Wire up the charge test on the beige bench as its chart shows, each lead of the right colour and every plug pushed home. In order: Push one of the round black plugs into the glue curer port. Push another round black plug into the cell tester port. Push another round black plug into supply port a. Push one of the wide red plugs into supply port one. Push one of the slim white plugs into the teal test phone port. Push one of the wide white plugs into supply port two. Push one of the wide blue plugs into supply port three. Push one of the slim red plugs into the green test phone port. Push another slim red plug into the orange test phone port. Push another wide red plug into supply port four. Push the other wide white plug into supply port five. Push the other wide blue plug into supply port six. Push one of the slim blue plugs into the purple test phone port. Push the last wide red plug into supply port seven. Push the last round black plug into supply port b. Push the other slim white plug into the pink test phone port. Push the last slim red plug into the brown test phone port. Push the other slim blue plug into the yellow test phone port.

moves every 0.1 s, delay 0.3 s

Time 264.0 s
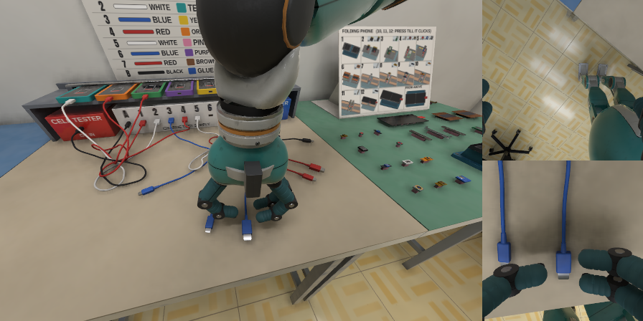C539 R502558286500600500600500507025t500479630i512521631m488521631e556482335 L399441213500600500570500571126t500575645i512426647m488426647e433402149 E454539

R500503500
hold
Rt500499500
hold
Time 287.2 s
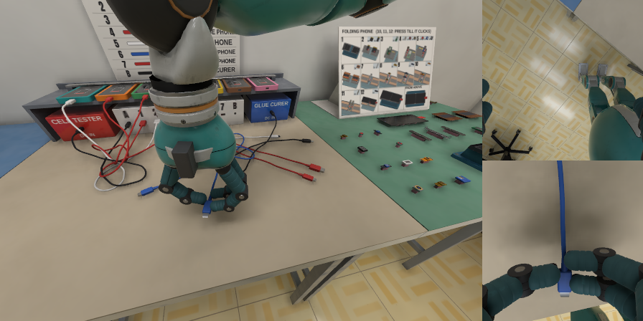C539 R487553289500600500600500496005t500489628i512509630m488513630e547484334 L399442213500600500570500571126t500575645i512426647m488426647e433402149 E454539

hold
hold
R498498502500506500500
R496496505500512500500
R493493509500521500500
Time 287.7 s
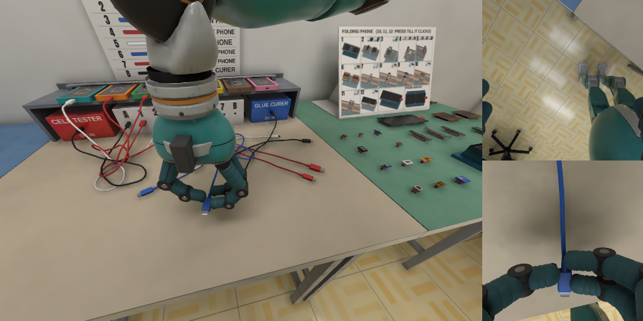C539 R487552289500600500600500496005t500489628i512509630m488513630e547483334 L399442213500600500570500571126t500575645i512426647m488426647e433402149 E454539

R491490513500529500500
R489488515500535500500
R488487517500539500500
R487486518501541500500
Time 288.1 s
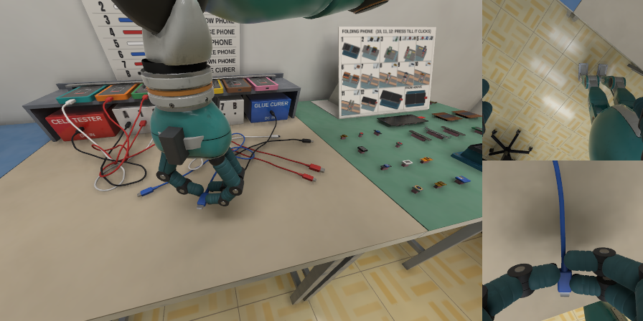C539 R485550291500600500597500478005t500489628i512509630m488513630e547483334 L399442213500600500570500571126t500575645i512426647m488426647e433402149 E454539

R487485518501542500500
R487486517500542500500
R487486518500542500500
R487487520501540500500
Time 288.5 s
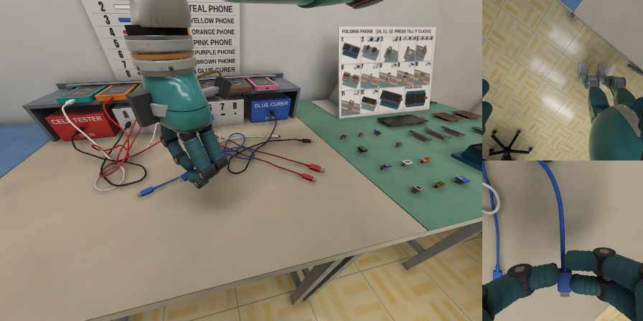C539 R480544298500600500570500429005t500489628i512509630m488513630e546481334 L399442213500600500570500571126t500575645i512426647m488426647e433402149 E454539

R487488523501539500500
R489490527500536500500
R489491531500534501500
R489492536501537500500
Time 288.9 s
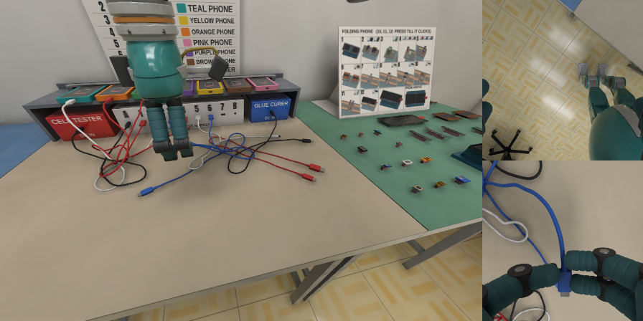C539 R475538307500600500515500401005t500489628i512509630m488513630e545479334 L399442213500600500570500571126t500575645i512426647m488426647e433402149 E454539

R488491540501540500500
R487491542501541500500
R487491542501540500500
R488493538501537499500e487492498
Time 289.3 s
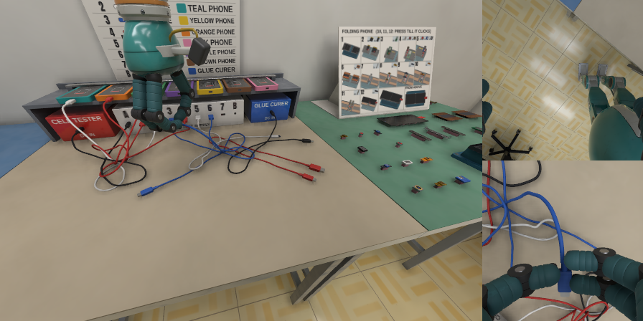C539 R470534320500600500460501408005t500489628i512509630m488513630e544478334 L399442213500600500570500571126t500575645i512426647m488426647e433402149 E454539

R489495534501533499500
R490499532501526500500
R491503533501520500500
R492509533500512500500
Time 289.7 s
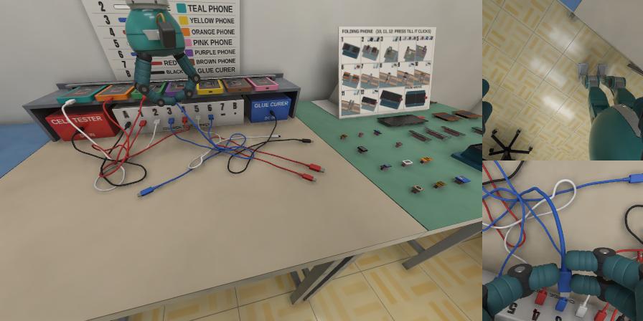C539 R465530338502600501415502447005t500489628i512509630m488513630e539476334 L399442213500600500570500571126t500575645i512426647m488426647e433402149 E454539

R493513530500505500500
R495512523
R496508515
R498504507
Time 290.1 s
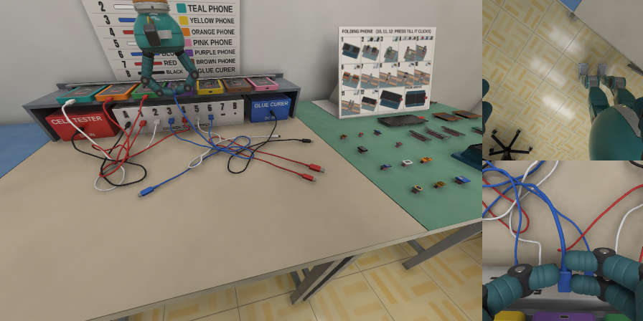C539 R461532352503600500403502475005t500489628i512509630m488513630e532475332 L399442213500600500570500571126t500575645i512426647m488426647e433402149 E454539

hold
hold
hold
hold
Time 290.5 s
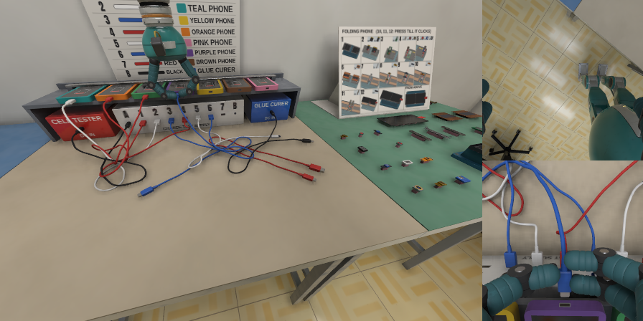C539 R460536360503600500403503476005t500489628i512509630m488513630e527476330 L399442213500600500570500571126t500575645i512426647m488426647e433402149 E454539

R500501500
R499502500
hold
hold
hold
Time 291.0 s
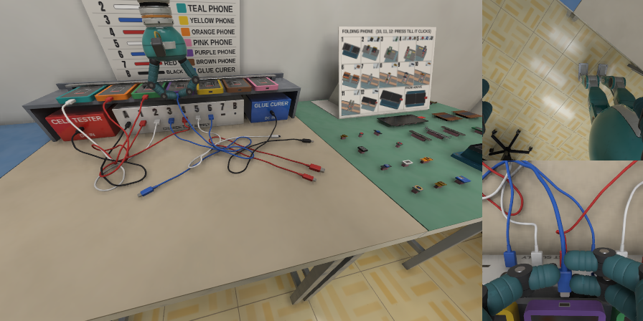C539 R460536360503600501403503476005t500489628i512509630m488513630e527476330 L399442213500600500570500571126t500575645i512426647m488426647e433402149 E454539

R500500502
R500500504
R500500505
R499501506500501501500
R499501505
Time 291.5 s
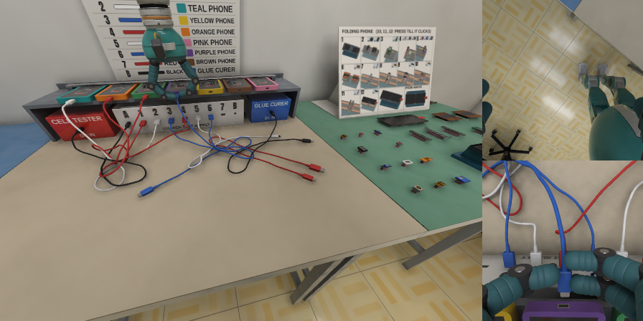C539 R459536360503600501403503476005t500489628i512509630m488513630e527476330 L399442213500600500570500571126t500575645i512426647m488426647e433402149 E454539

R500501504
R499501503
R499502503
R499501504
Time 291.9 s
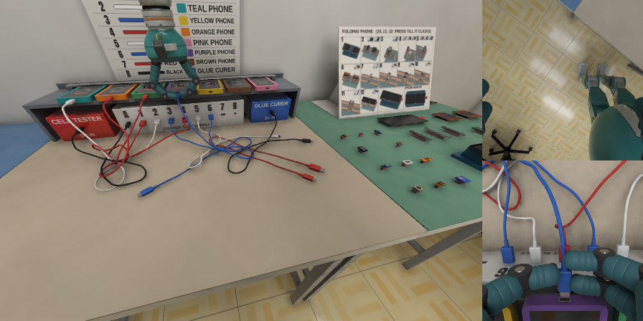C539 R459537362502600500403502477005t500489628i512509630m488513630e526476330 L399442213500600500570500571126t500575645i512426647m488426647e433402149 E454539

R499501504
R499501505
R499501506
R499500507
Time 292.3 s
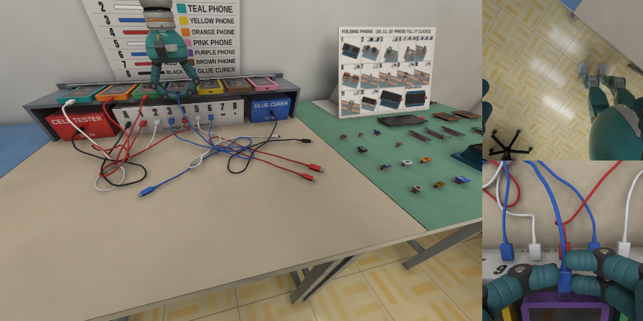C539 R459537364502600500403502477005t500489628i512509630m488513630e525476329 L399442213500600500570500571126t500575645i512426647m488426647e433402149 E454539

R499500508
R499500509
R499500508
hold
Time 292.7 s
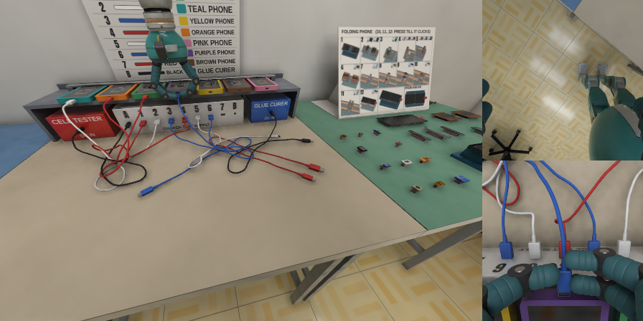C539 R459537364502600500403502477005t500489628i512509630m488513630e523476329 L399442213500600500570500571126t500575645i512426647m488426647e433402149 E454539

R499501507
hold
hold
R500501503t500514491i500490494m500486493
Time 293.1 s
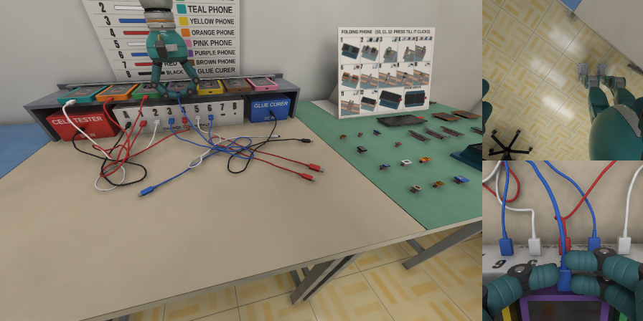C539 R458537366502600500403502477005t500489629i512509630m488513630e522476328 L399442213500600500570500571126t500575645i512426647m488426647e433402149 E454539

R501500501t500506496i500496497m500493496
R501500500t500497500i500504500m500500499
R501499500t500494501i500507501m500503500
R501494499t500493501i500508501m500504500
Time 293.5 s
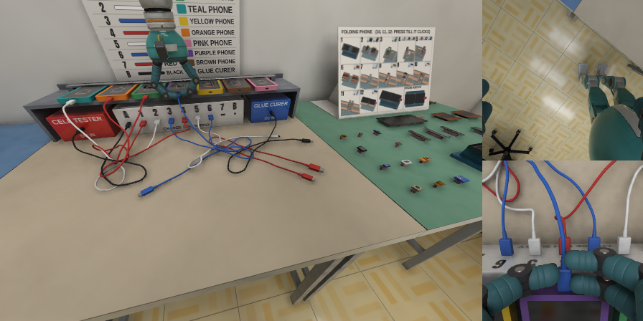C539 R458537365502600501403502477005t500489629i512509630m488513631e523476329 L399442213500600500570500571126t500575645i512426647m488426647e433402149 E454539

R502487495t500494501i500505501m500504500
R504484485t500494500i500506500m500506500
R509486476499503500500
R519490474499511500500m500503500e532498512
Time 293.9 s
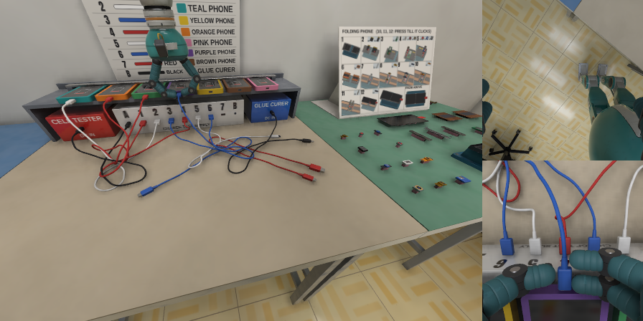C539 R459536365502600501403502477014t500484629i512515630m488515631e524475329 L399442213500600500570500571126t500575645i512426647m488426647e433402149 E454539

R528494476500519500500
R539498478500528500500
R546501479499536500500
R551503479499541500500
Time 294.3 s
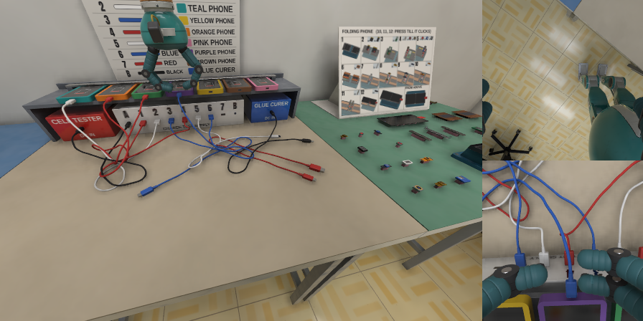C539 R463530356501600500401501484024t500479629i512520631m488520631e534474333 L399442213500600500570500571126t500575645i512426647m488426647e433402149 E454539

R554506478499542500500
R555512478499543500500
R554517478499543500500e556493494
R554519478499543500500
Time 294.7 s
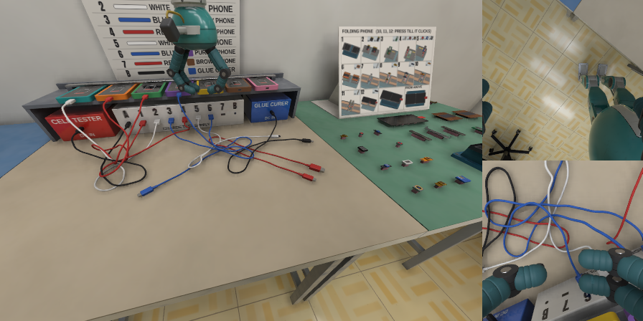C539 R481530347501600500406501533025t500479629i512521631m488521631e555475336 L399441213500600500570500571126t500575645i512426647m488426647e433402149 E454539

R554519477500543500500
R553519478500543500500
R553520478499543500500
R552520479499542500500
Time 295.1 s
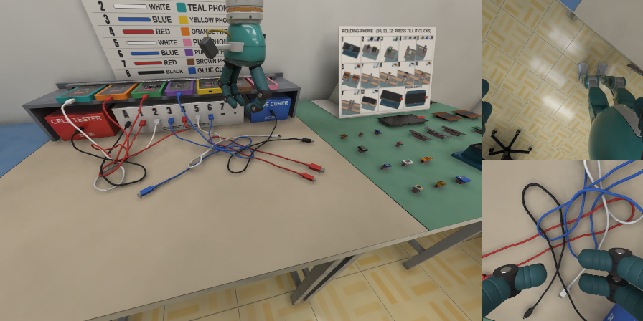C539 R505536337500600500445500583025t500479629i512521631m488521631e580472333 L399441213500600500570500571126t500575645i512426647m488426647e433402149 E454539

R549518480500539500500
R542516482500534499500
R534513485500528499500
R525509490500521500500
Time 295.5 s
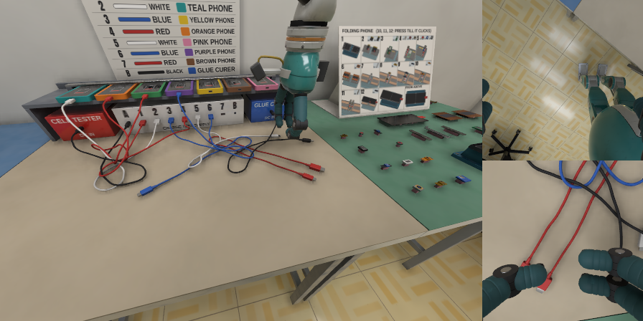C539 R528544327499600500505500600025t500479629i512521631m488521631e600463324 L399441213500600500570500571126t500575645i512426647m488426647e433402148 E454539

R517506493500514500500
R509503496499507500500
hold
R500500501
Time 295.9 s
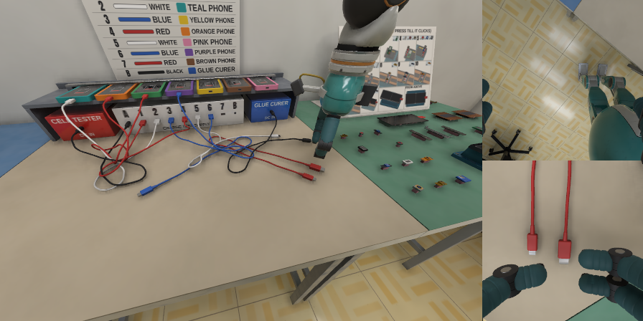C539 R543550320500600501546500589025t500479629i512521631m488521631e607452318 L399441213500600500570500571126t500575645i512426647m488426647e433402149 E454539

hold
hold
hold
R500499500
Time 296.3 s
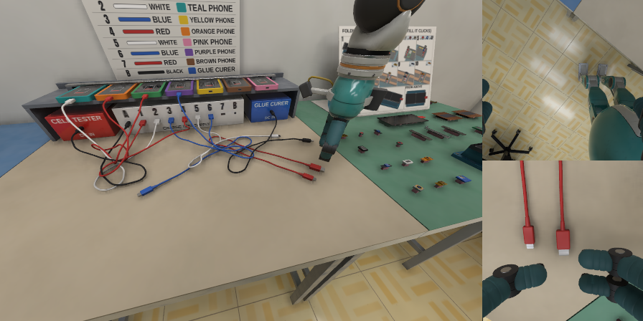C539 R546551319500600500552501585025t500479629i512521631m488521631e608450317 L399441213500600500570500571126t500575645i512426647m488426647e433402149 E454539

hold
R500499500
hold
hold
hold
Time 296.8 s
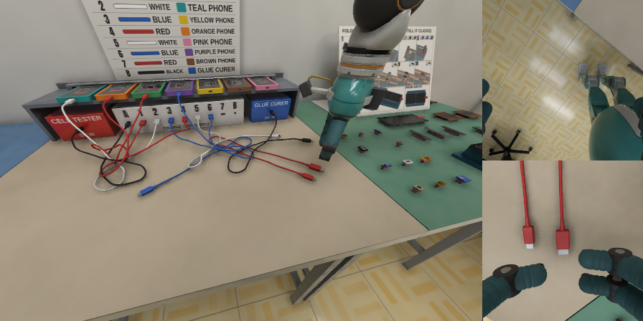C539 R546551319500600500552501586025t500479629i512521631m488521631e608450317 L399441213500600500570500571126t500575645i512426647m488426647e433402149 E454539

R498507502498499501500
R496514504496499502500
R495521505494498503500
R494525506493498504500
R495523504495499503500
R498516502
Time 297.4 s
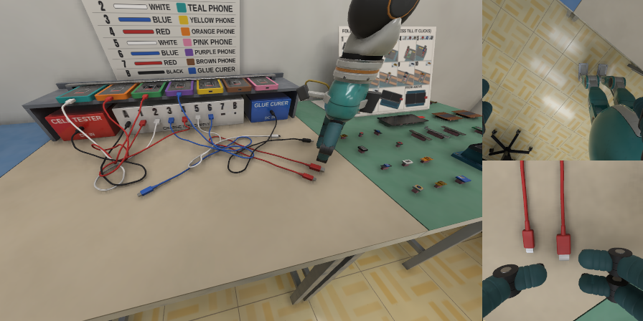C539 R545553320498600497551504586025t500479629i512521631m488521631e608453318 L399441213500600500570500571126t500575645i512426647m488426647e433402149 E454539

R502508504
R505502507
R506500509
R505500508
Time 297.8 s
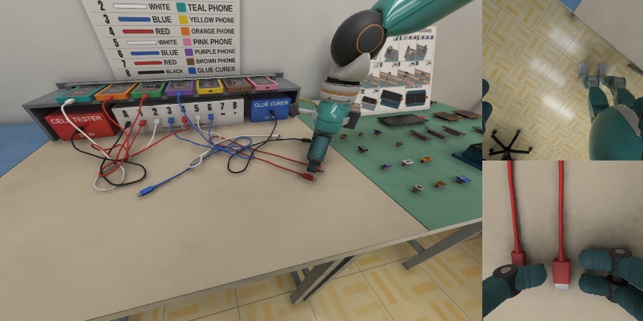C540 R543563321494599490549512586025t500479629i512521631m488521631e607461319 L399441213500600500570500571126t500575645i512426647m488426647e433402148 E454539

R503500505
hold
R497500498505500497500
R493499497511500494500
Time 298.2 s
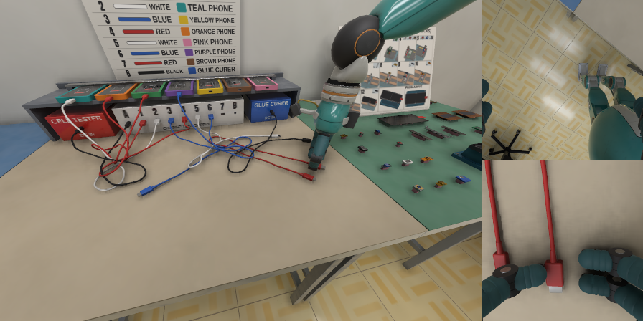C539 R545563325494599490549511586025t500478629i512521631m488521631e607460319 L399441213500600500570500571126t500575645i512426647m488426647e433402148 E454539

R494498499509500496500
hold
hold
hold
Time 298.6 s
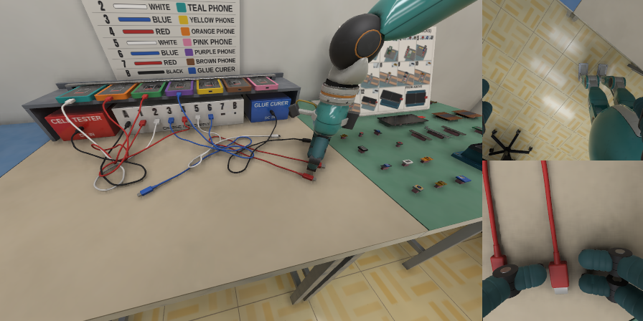C539 R544563325499600497549503587025t500478629i512521631m488521631e607462320 L399441213500600500570500571126t500575645i512426647m488426647e433402149 E454539

R500502500500497500500
R500504499500494499500
R500506499499493499500
R499505500499494500500
